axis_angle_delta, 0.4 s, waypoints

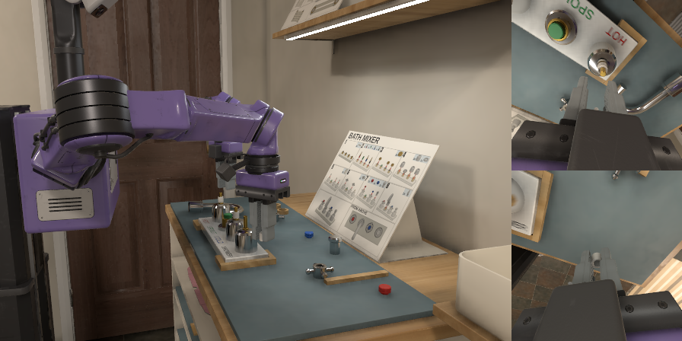R 425 -317 122, 1 -2 -100, 63 -78 2, 14. L 420 96 136, 0 0 -100, -48 88 0, 26. Base. Camera 226 -1140 395, 22 96 -17, 98 -22 -1

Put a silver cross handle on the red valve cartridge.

right position: -0.3 13.2 2.4; rotation: 0.99 0.14 -0.04 0.8; gripper: 0.0
left position: 10.6 1.6 -3.2; rotation: 0.18 0.11 0.98 0.9; gripper: 6.5
base: 0.0 0.0 0.0
